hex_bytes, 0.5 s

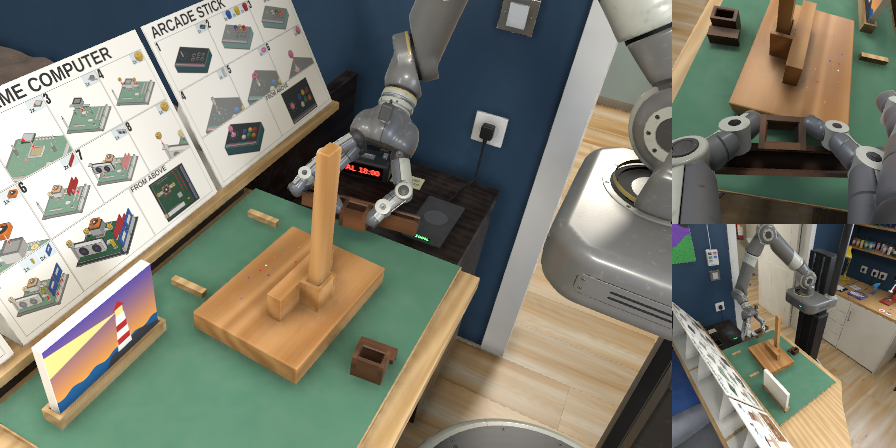R 79 600 825, -32 66 -68, -93 -9 35, 38, tips 0 -33 175, 30 97 175, 0 28 177, -30 109 169. Base. Camera 709, 5 61 79, 100 -8 0

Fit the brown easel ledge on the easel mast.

CD18F0560B2284D52DD83800800800800800800800800800800800800800800800
